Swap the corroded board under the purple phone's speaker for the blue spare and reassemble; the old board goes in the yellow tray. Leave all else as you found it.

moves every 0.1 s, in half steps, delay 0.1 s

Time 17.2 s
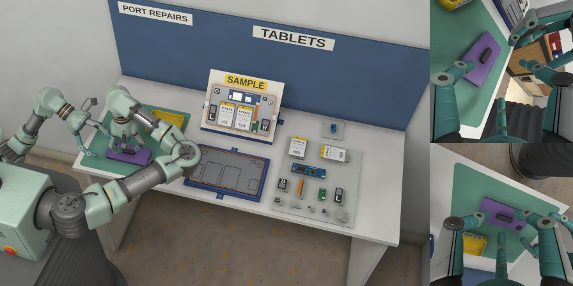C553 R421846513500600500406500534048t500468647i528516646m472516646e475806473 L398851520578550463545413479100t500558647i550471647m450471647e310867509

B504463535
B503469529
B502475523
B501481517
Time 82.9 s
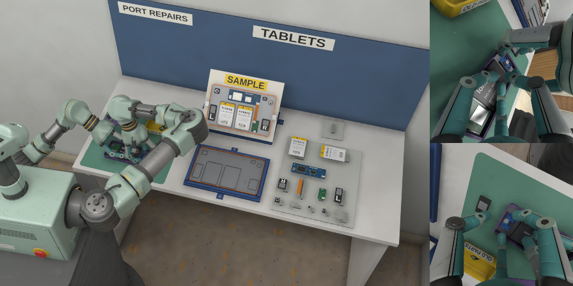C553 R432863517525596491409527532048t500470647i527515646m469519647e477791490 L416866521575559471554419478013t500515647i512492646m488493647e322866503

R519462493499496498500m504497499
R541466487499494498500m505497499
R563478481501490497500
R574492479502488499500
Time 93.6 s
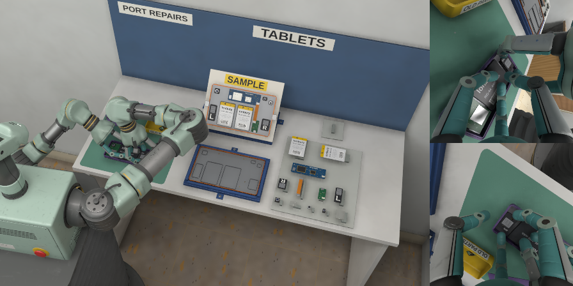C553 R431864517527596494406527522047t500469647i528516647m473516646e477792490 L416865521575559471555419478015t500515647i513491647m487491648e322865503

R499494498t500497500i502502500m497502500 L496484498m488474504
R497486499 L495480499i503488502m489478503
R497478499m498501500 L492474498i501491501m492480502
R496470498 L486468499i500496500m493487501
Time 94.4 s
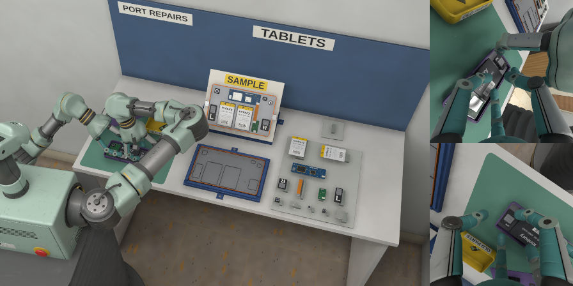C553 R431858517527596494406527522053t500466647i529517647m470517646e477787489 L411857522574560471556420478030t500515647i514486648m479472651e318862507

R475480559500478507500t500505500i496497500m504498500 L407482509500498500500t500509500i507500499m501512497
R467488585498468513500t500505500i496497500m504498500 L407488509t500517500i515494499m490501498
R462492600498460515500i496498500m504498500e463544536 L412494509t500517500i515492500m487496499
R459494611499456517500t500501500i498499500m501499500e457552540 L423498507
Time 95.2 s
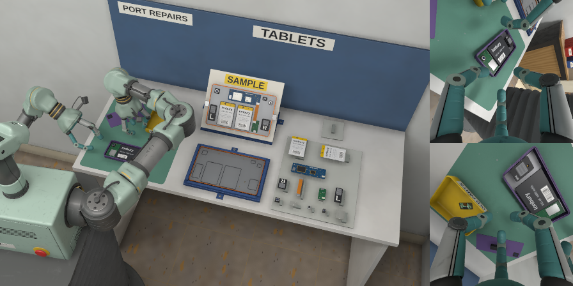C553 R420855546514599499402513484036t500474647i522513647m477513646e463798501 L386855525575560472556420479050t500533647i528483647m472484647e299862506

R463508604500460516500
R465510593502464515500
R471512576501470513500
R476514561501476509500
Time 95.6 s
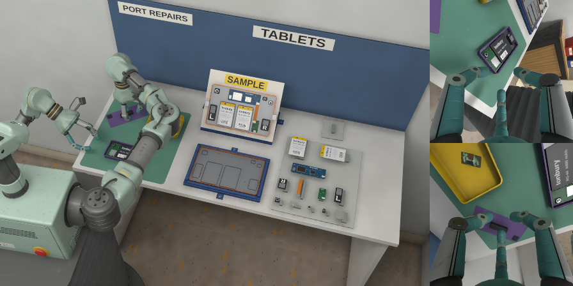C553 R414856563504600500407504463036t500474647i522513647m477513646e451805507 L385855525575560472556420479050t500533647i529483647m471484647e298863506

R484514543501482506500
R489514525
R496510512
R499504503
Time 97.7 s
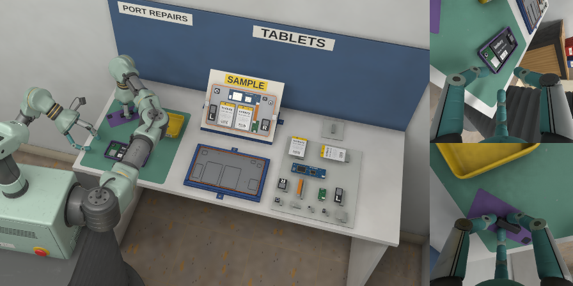C553 R411868571500600500411500455020t500483647i516509647m483510647e444813508 L385855525575560472556420479050t500533647i529483647m471484647e298863506

Rt500505500i495497500m504497500
Rt500501499i498499499m502499499
Rt500504497i493497496m507497496
Rt500508495i488494493m512494493
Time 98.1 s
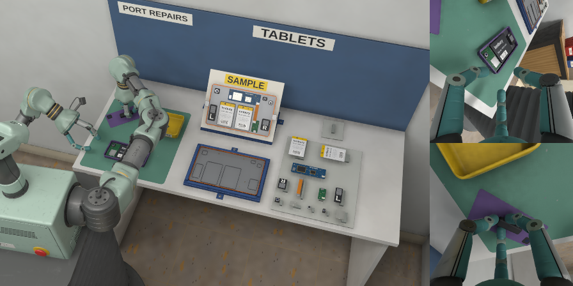C553 R411868571500600500411500455016t500485647i514508647m485508647e444813508 L385855525575560472556420479050t500533647i529483647m471484647e298863506

Rt500511495i486493492m514493492
hold
Rt500509496
Rm513493493
hold
R499494498
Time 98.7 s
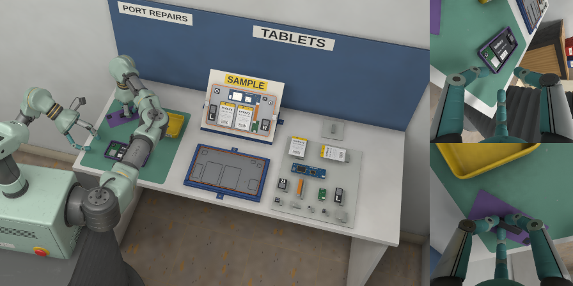C553 R411868571500600500411500455013t500487646i513507646m486508646e444813508 L385855525575560472556420479050t500533647i529483647m471484647e298863506

R499490498
R499480498
R500470496
R500458496
R500448496
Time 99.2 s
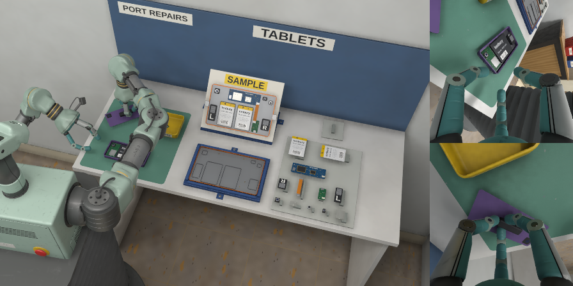C553 R411865571500600500411500455013t500487646i513507646m486508646e445811509 L385855525575560472556420479050t500533647i529483647m471484647e298863506

R501452497
R501466497
hold
hold
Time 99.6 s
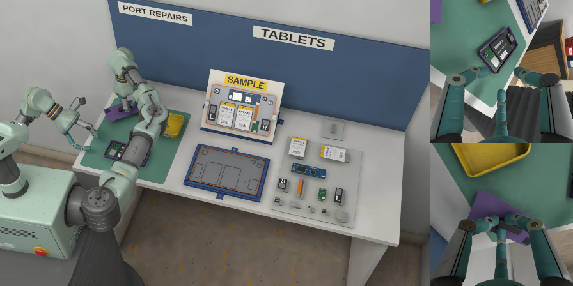C553 R411859571500600500411500455013t500487646i513507646m486508646e445807509 L385855525575560472556420479050t500533647i529483647m471484647e298863506

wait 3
R500496496
R500494493
hold
hold
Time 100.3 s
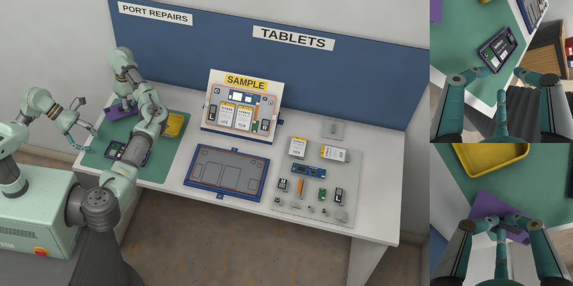C553 R411858571500600500411500455013t500487646i513507646m486508646e445807509 L385855525575560472556420479050t500533647i529483647m471484647e298863506

hold
hold
R502486487500504500500
R503474475500510500500
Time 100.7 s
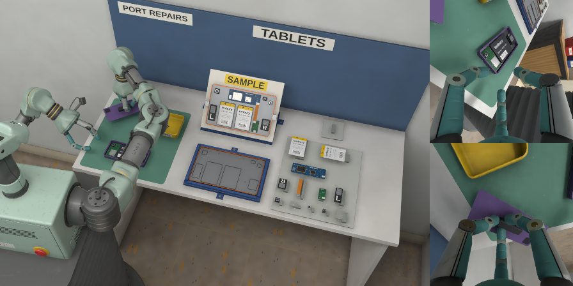C553 R411858571500600500411500455013t500487646i513507646m486508646e446807509 L385855525575560472556420479050t500533647i529483647m471484647e298863506

R508464448500520500500t500508496i486494492m514494493
R510464424501530502500
R514472400499540503500
R516480387499544503500
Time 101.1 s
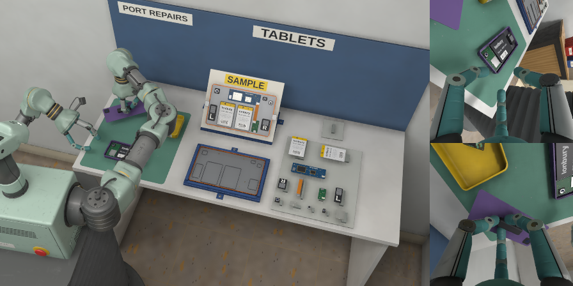C553 R413853561499600501405500469013t500487646i513508646m486508646e456802504 L385855525575560472556420479050t500533647i529483647m471484647e298863506

R516488380499548503500
R517494378499548503500
R517500378498550501500
R515504379497548502500
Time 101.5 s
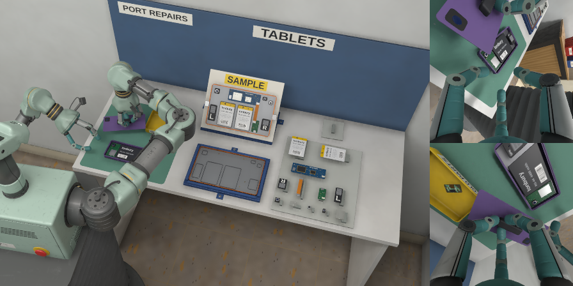C553 R416852541499600502400499495013t500487646i513508646m486508646e471798495 L385855525575560472556420479050t500533647i529483647m471484647e298863506

R513510387497546502500
R513514398499540503500
R511520418499532503500
R508522439498524501500
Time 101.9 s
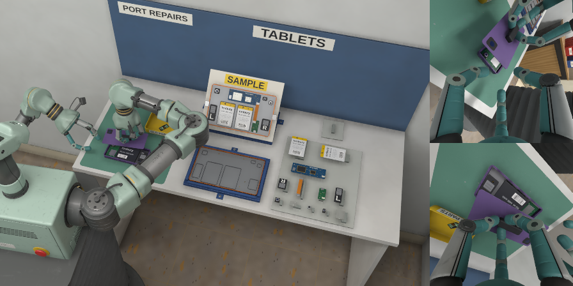C553 R419854524498600502402498519013t500487646i513508646m486508646e480796488 L385855525575560472556420479050t500533647i529483647m471484647e298863506

R504520460498516501500
R501516478
hold
R498504497
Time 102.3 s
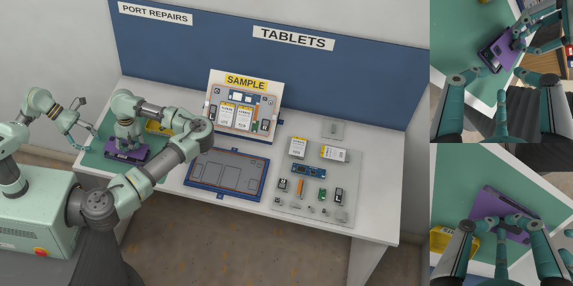C553 R419858519497600502403497526013t500487646i513508646m486508646e483797485 L385855525575560472556420479050t500533647i529483647m471484647e298863506

hold
hold
hold
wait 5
R498512501501502497500 L508498498t500491500i492505500m508505500
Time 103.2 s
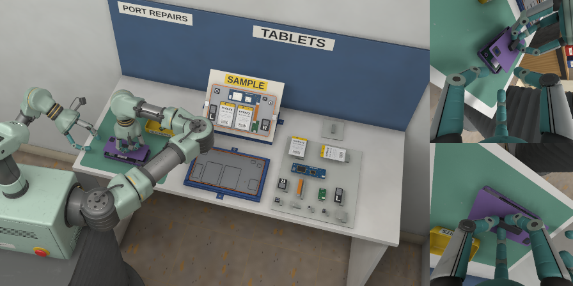C553 R419858519498600502403497526013t500487646i513508646m486508646e483797486 L385855525575560472556420479050t500533647i529483647m471484647e298863506

R498526504 L522500498t500487500i489507500m511506500
R497534502i485495493 L540502497t500488500i489506500m511506500
R498528501 L556504496t500496499i494503498m506503498
R499518498 L565506496t500497499i497502499m503502499e559502504
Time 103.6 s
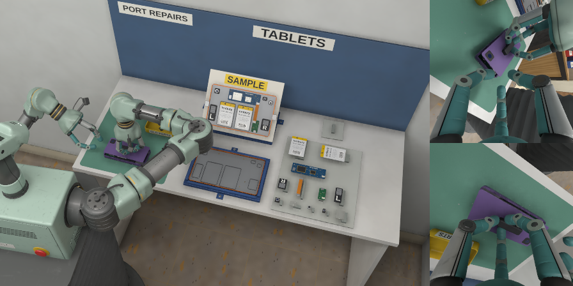C553 R419863520499600502404498527013t500488646i513508646m486508646e482800487 L391856525575560472556420479025t500521647i518489647m482490647e302862506

R499512498 L568510496t500496499i495503498m505503498e562504502
R499506498 L562514495t500498501i499501501m501500501
R499506498 L552518497t500497499i496502499m504502499
L536518497t500501500i502499501m498499501
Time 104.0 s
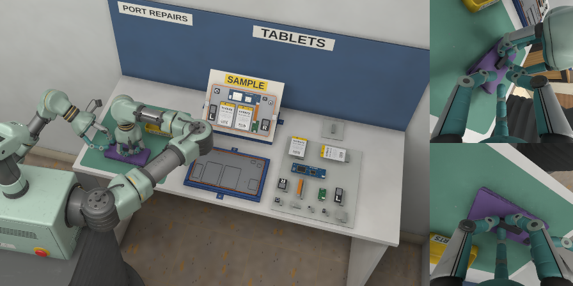C553 R419865520499600502404498527013t500488645i513508646m486508646e482802487 L401858524575560472556420479019t500518646i515491646m485491646e311863506

R499504498 L521518497t500501500
R499504498t500507497i486494492m515495492 L508522498i502499501m498499501
R499508498 L502524499
R499512498 L499526498
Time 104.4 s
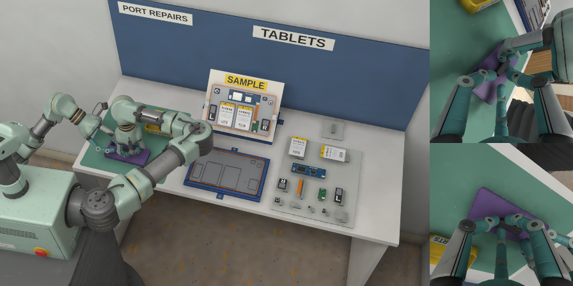C553 R419865520499600502404498527013t500488645i513508646m486508646e482802486 L404862524575560472556420479022t500519646i516490647m484490647e313865505

R498520497 L497526499
R498528497 L499526498
R498534497 L499526498
R499534498t500508496i488492493m513493493 L500524500i500497501
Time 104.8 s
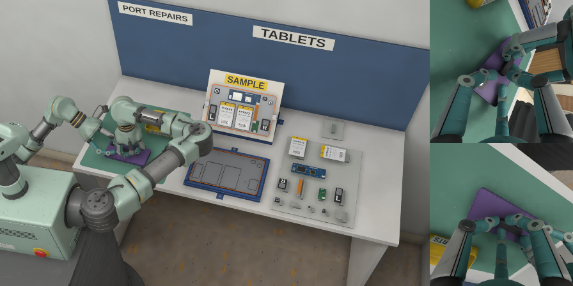C553 R419866520499600503404498527013t500488645i513508645m486508646e482803486 L404865524575560472556420479019t500519646i516495646m484495645e312866504

Li501495501m499494502
R499534498 L503516501i502493502m497493503
R499532498 Li503492502m496491503
R499522498 L504504500i502488503m495490504
R499512498 L504492500i503486503m495488504
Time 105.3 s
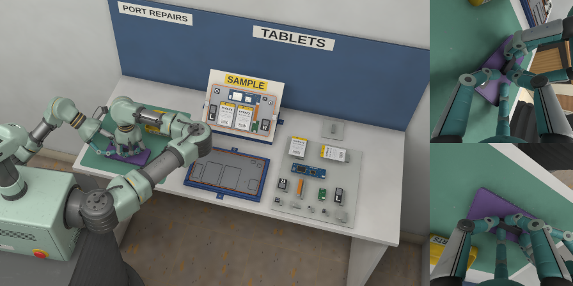C553 R419866520499600503404498527013t500487644i513508645m486508645e481803487 L404866524575560472556420479017t500519646i516498644m485499644e312866504

R499502498 L503480498i503485504m495487504e510492505
R498494497e500504500 L497470499t500504500i508485504m491485504e507490508
R498492497 L474466499500500500500t500513500i517481502m484480502
R498492497 L448466499t500513500i520483500m482482500
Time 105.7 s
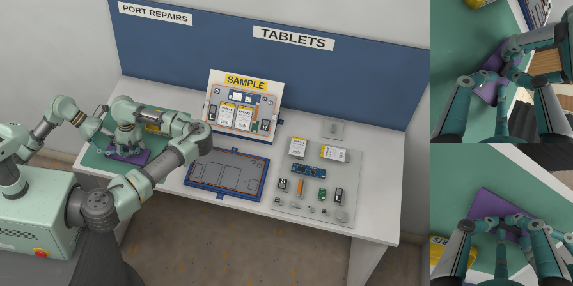C553 R419866520499600501404499527013t500488645i513508645m486508645e481803487 L404863524575560472556420479029t500521646i518486647m480487648e313865505

R498488497 L429468498i517487499m485487499
R498484497 L422468498t500504500i506500499m491492498
L420470499i497508500m502507499
L426472501500500500500i494510500m506511500e447492502
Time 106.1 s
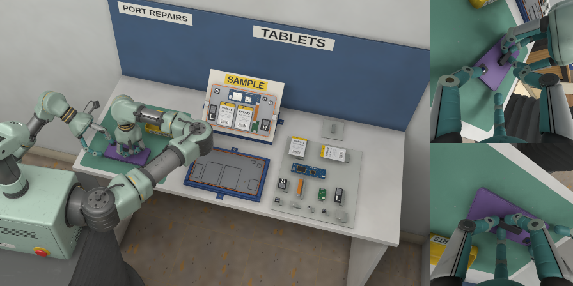C553 R419864520499600502404498527013t500488645i513507645m486508645e482802487 L394858525575560472556420479065t500533647i535475647m464471647e303863506

L446480500m507511500
Li497503500
Ri486494493m513493493
Li499501500
